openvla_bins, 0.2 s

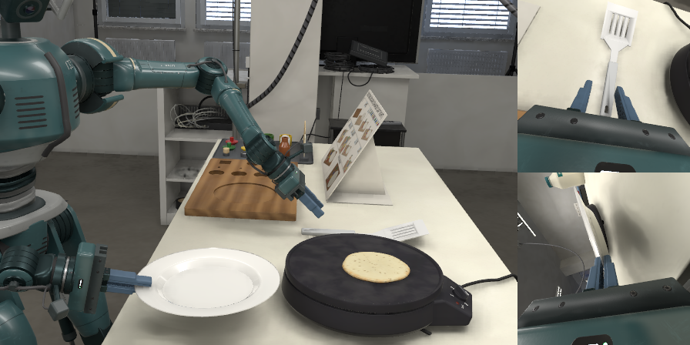R -202 198 1010, 95 18 26, -25 93 26, 4. L 149 90 1439, 69 71 17, -7 30 -95, 42. Base. Camera 1432, 3 -95 -30

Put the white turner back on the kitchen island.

128 128 128 128 128 128 0 128 128 128 128 128 128 97 133 117 128
